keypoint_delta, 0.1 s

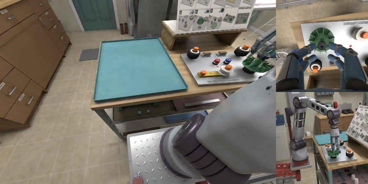R 535 220 363, 0 100 -1, -100 0 -5, 33, tips 19 -25 147, 18 25 146, -18 24 147, -18 -24 146. Base. Camera 317, 0 81 58, 100 0 0

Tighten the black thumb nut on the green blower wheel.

R501500500504500500495500499t500501500i500500500m500500500r500500500 B500500500
